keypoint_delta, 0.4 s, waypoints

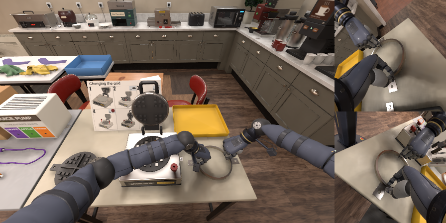R 319 646 335, 11 99 2, -98 11 -19, 0, tips 14 39 124, 16 57 126, 7 45 63, -10 42 56, -22 42 51. L 153 646 301, -10 99 -2, -98 -11 -19, 0, tips 15 -38 124, 16 -57 126, 6 -45 63, -10 -43 56, -22 -42 51. Base. Camera 1465, 0 69 72, 100 0 0

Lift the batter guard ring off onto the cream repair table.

R500461500505499502493501500t500493500i499506499m500498506r500499505l501498505 L500461500495499499508500502t500507500i499493499m500501506r500502506l501502505 B500500500
